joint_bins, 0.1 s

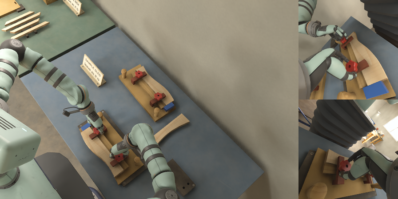R joints 65 28 -78 85 131 -87 -63, 342 -8 894, 0 -1 -100, -86 52 0, 20, tips 13 17 105, 12 63 105, 5 37 55. L joints 60 67 -89 118 86 -31 -11, 344 154 894, 0 1 -100, -19 98 1, 20, tips 12 -17 104, 12 -63 105, 6 -36 55. Torso joints 335. Base. Camera 122 -372 2066, 37 36 -86, 76 -65 5

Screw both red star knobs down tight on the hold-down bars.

123 137 129 141 110 152 152 17 128 128 128 128 128 128 128 128 128 128 121 135 115 169 99 78 17 128 128 128 128 128 128 128 128 128 128 128 128 128
